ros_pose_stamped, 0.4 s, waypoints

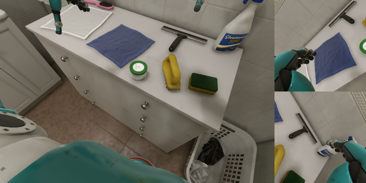R 407 39 293, 0 0 -100, 100 0 0, 63, tips 10 -24 69, 13 86 73, 2 88 71, -8 88 68, -20 81 56. L 301 289 248, 5 -13 -99, -100 -4 -4, 63, tips 10 20 74, 14 -79 76, 3 -80 77, -8 -80 74, -19 -77 61. Camera 99 33 403, 48 23 -85, 43 -90 0
right_pose: {position: {x: 0.4066, y: 0.0393, z: 0.2931}, orientation: {x: 0.707, y: 0.707, z: -0.002, w: 0.000}}
right_gripper: {position: 0.0634}
right_thumb: {thumb_x: 0.0102, thumb_y: -0.0244, thumb_z: 0.0694}
right_index: {index_x: 0.0133, index_y: 0.0858, index_z: 0.0729}
right_middle: {middle_x: 0.0025, middle_y: 0.0878, middle_z: 0.0710}
right_ring: {ring_x: -0.0084, ring_y: 0.0881, ring_z: 0.0681}
right_little: {little_x: -0.0202, little_y: 0.0814, little_z: 0.0564}
left_pose: {position: {x: 0.3015, y: 0.2886, z: 0.2484}, orientation: {x: 0.720, y: -0.691, z: 0.061, w: 0.029}}
left_gripper: {position: 0.0634}
left_thumb: {thumb_x: 0.0100, thumb_y: 0.0201, thumb_z: 0.0740}
left_index: {index_x: 0.0138, index_y: -0.0795, index_z: 0.0762}
left_middle: {middle_x: 0.0026, middle_y: -0.0796, middle_z: 0.0771}
left_ring: {ring_x: -0.0083, ring_y: -0.0802, ring_z: 0.0743}
left_little: {little_x: -0.0188, little_y: -0.0768, little_z: 0.0613}

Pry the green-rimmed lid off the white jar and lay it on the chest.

right_pose: {position: {x: 0.4057, y: 0.0393, z: 0.2937}, orientation: {x: 0.707, y: 0.707, z: -0.001, w: 0.000}}
right_thumb: {thumb_x: 0.0095, thumb_y: -0.0247, thumb_z: 0.0697}
right_index: {index_x: 0.0139, index_y: 0.0874, index_z: 0.0704}
right_middle: {middle_x: 0.0025, middle_y: 0.0878, middle_z: 0.0713}
right_ring: {ring_x: -0.0083, ring_y: 0.0881, ring_z: 0.0681}
right_little: {little_x: -0.0210, little_y: 0.0830, little_z: 0.0540}
left_pose: {position: {x: 0.3197, y: 0.2697, z: 0.2004}, orientation: {x: 0.736, y: -0.645, z: 0.187, w: 0.088}}
left_thumb: {thumb_x: 0.0099, thumb_y: 0.0122, thumb_z: 0.0784}
left_index: {index_x: 0.0137, index_y: -0.0755, index_z: 0.0781}
left_middle: {middle_x: 0.0026, middle_y: -0.0768, middle_z: 0.0783}
left_ring: {ring_x: -0.0084, ring_y: -0.0795, ring_z: 0.0747}
left_little: {little_x: -0.0190, little_y: -0.0775, little_z: 0.0608}
